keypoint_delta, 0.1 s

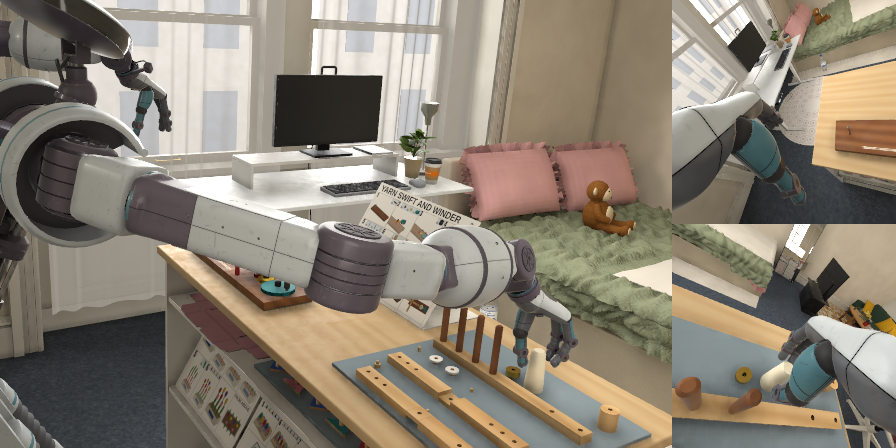R 464 670 1340, 0 100 0, 96 0 28, 48, tips 21 24 154, 33 92 155, 9 92 155. L -502 373 2027, 0 100 0, -38 0 -93, 119, tips 21 14 152, 30 -130 154, 6 -130 154. Base. Camera 755, 2 29 96, 100 -7 0

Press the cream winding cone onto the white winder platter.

R500524500504501502496501499t501500500i500499500m500499500 L500500500 B500500500
